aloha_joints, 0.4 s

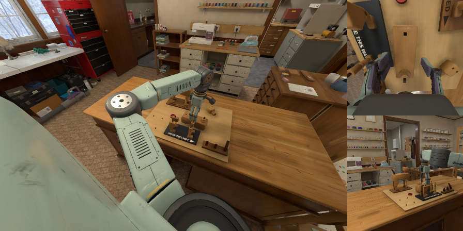R joints -72 100 88 97 80 91 61, 709 211 98, 0 0 -100, 100 8 0, 78. Torso joints 619. Base. Head 34 45. Camera 224 45 581, 59 39 -71, 56 -83 0
[-1.263, 1.743, 1.532, 1.685, 1.398, 1.592, 1.063, 0.65, 0.619, 0.000, 0.000, 0.000, 0.589, 0.783]

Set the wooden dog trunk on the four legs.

[-1.264, 1.688, 1.596, 1.704, 1.461, 1.533, 1.053, 0.65, 0.619, 0.000, 0.000, 0.000, 0.589, 0.783]
